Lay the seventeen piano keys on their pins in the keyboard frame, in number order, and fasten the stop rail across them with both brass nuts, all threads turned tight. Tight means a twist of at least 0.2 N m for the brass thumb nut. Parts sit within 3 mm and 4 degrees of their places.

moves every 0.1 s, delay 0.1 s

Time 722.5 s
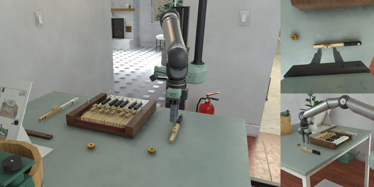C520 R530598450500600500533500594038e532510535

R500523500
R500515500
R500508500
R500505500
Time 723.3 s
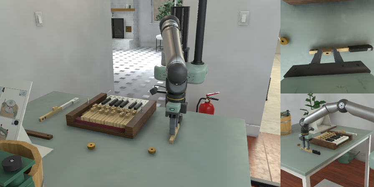C520 R530608450500600500534500594038e532514533

hold
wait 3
R500499500
R500493500
R500485500
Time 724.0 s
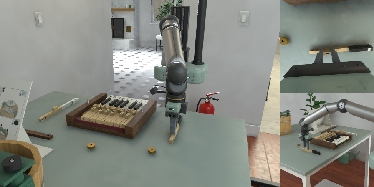C520 R530607450500600500534500594025e532514533

R499475500
R497467501
R487462505
R476462509
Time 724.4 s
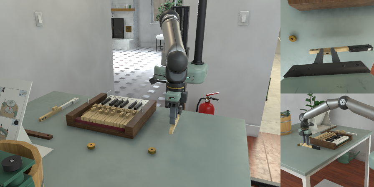C520 R527593451499600500534500594025e531506536

R464472513
R456485516
R451494517
R450498518500501500500
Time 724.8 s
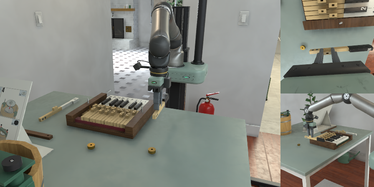C520 R511585456500600500534500594025e524499541

R450500518
R451500518500501500500
R451500518
R450500518
